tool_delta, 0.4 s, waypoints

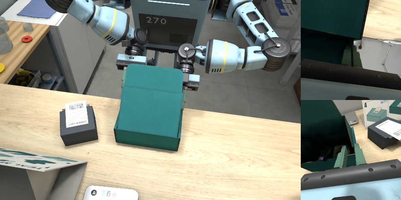R -69 632 612, -13 36 -93, -99 0 14, 20. L 125 648 529, -14 41 -90, 99 -2 -17, 2. Base. Camera 765, 2 76 65, 100 -3 0

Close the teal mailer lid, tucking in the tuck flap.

R507517498508463528500 L500500500499499501498 B500500500
